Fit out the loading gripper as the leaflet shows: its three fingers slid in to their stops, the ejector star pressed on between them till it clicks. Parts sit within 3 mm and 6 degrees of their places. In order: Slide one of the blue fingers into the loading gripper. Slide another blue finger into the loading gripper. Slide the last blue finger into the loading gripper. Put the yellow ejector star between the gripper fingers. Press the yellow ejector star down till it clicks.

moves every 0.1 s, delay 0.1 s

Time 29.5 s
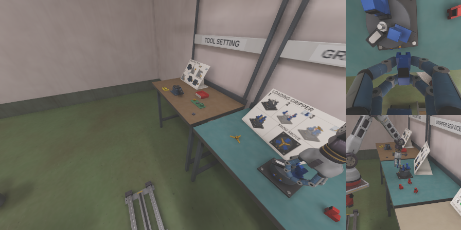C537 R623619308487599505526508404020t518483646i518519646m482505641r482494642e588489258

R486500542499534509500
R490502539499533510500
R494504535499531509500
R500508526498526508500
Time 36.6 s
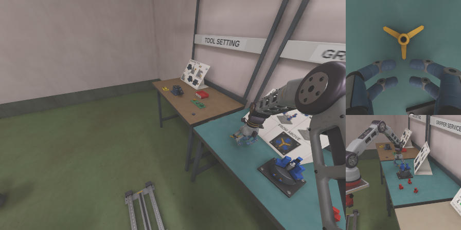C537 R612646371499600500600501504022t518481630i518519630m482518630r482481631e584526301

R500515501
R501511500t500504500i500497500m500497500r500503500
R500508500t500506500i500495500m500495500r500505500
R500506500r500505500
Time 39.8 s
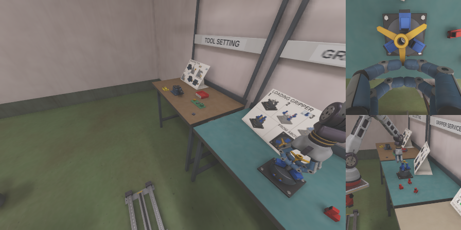C537 R627617316500600501545501410003t518490631i518509631m482506630r482494630e585489262

R500513499
R500507500500500500500
R500503501
R500501501
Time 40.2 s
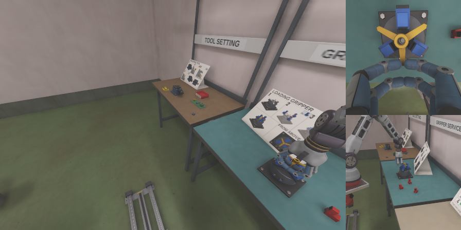C537 R627621315500600501544501410003t518490631i518509631m482506630r482494630e587491263

hold
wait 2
R500500499501500499500
R500501499502500498500
R500502499503501498500
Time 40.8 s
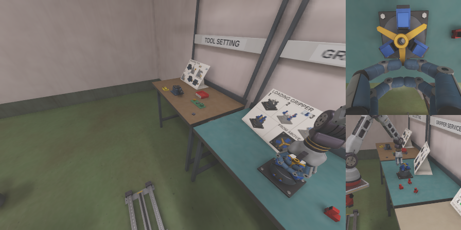C537 R627621315501600502544502410003t518490631i518509631m482506630r482494630e586490263

R500502499503501499500
R500501499503501498500
R500502500
R500502500502500499500
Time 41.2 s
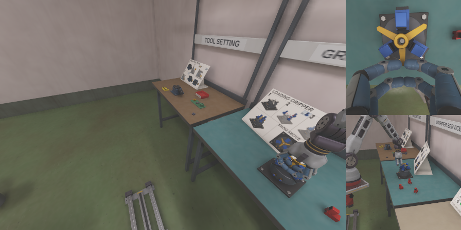C537 R627622315503600506543504410003t518490631i518509631m482506630r482494630e586490262

R500503500502501499500
R500504499
R500505500501500499500
R500505500
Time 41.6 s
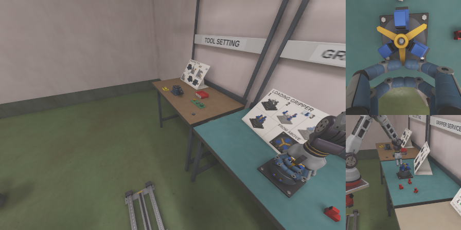C537 R627624315505600508542505409003t518490631i518509631m482506630r482494630e586490262

R500505500
R500504500
hold
hold
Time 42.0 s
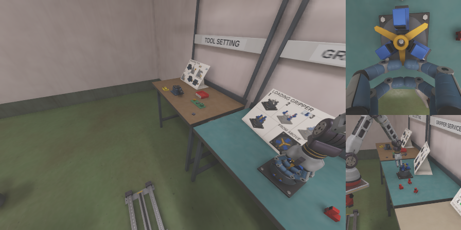C537 R627626315505599509543506410003t518490631i518509631m482506630r482494630e587490263

R500501500t500504497i500493496m500495497r500506497
R500502500t500502499i500498499m500498499r500502499
Rt500499500i500501500m500501500r500499500
hold
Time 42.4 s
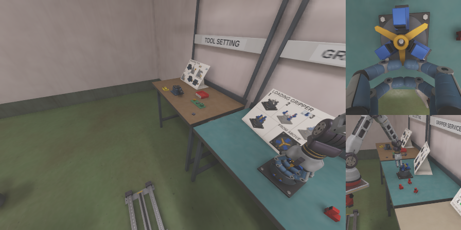C537 R627626315505599509543506410003t518490631i518509631m482506630r482494630e587491263

Rt500499500i500501500m500501500r500499500
Rt500497500i500503500m500504500r500496500
Rt500494500i500506500m500507500r500492500
Ri500507500m500508501r500491501
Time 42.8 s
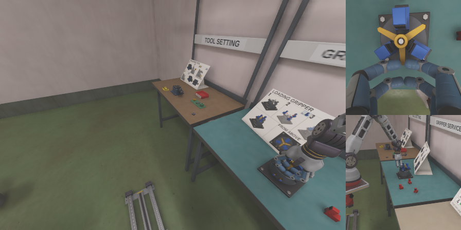C537 R627626315505599509543506410007t518488631i518511631m482510630r482491630e587491263

Ri500505500
R500499500
R500493500m500502500
R500485500r500499500
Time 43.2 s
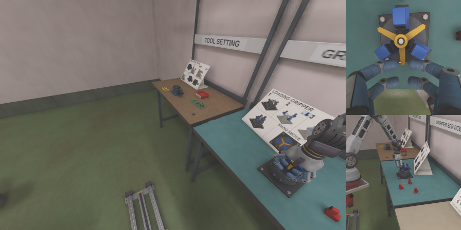C537 R627626315505599509543506410017t518483631i518517631m482516631r482484631e587491263

R500475500
R502468501499500501500
R509464504498500502500
R516465507497499502500
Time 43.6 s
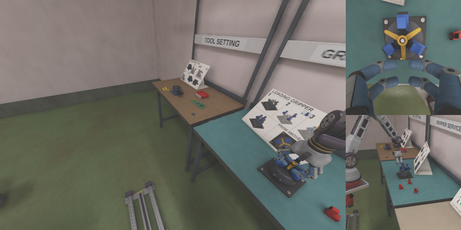C537 R627616315505600508542506410018t518483631i518517631m482517631r482483631e583487258

R521472509496499502500
R524481510495499503500
R521489509495499503500
R514493506497499502500
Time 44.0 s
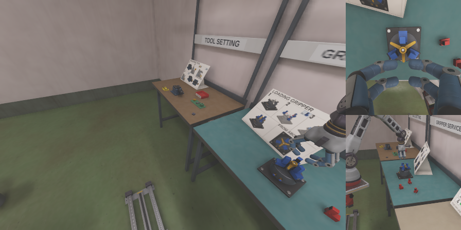C537 R636604319501600503543502410018t518483631i518517631m482517631r482483631e585487258

R507496503
hold
hold
hold
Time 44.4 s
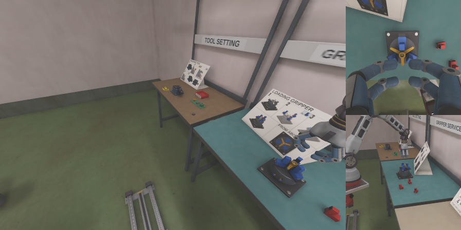C537 R639602320500600500544500410018t518483631i518517631m482517631r482483631e587489260

Rt500503502i500499502m500499502r500501502
Rt500517507i500497511m500497511r500503511
Rt500534508i500494520m500494520r500506520
Rt500546500i500493520m500493520r500507520
Rt500539492i500494512m500494512r500506512
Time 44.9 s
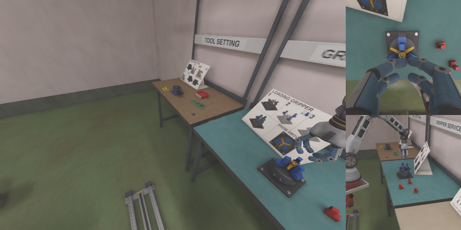C537 R639602320500600500544500410000t518507641i518518648m482516648r482484648e587489260

Rt500529487i500490503m500494504r500506503
Rt500523484i500486499m500495500r500505500
Rt499513489i500490499m500496499r500504499
Rt495506494i500477492m500492491r500511490
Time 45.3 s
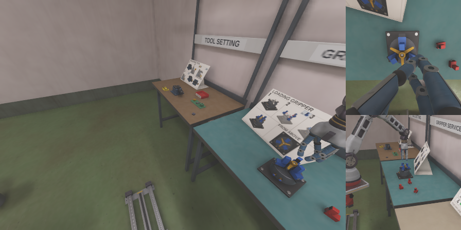C537 R639602320500600500544500410000t518524643i518533657m482510655r482490655e587489260

Rt488490501i500474475m500496476r500508476
Rt485476504i500477459m500502460r500499461
Rt488479502i500485460m500503464r500494462
Rm500504476r500494478
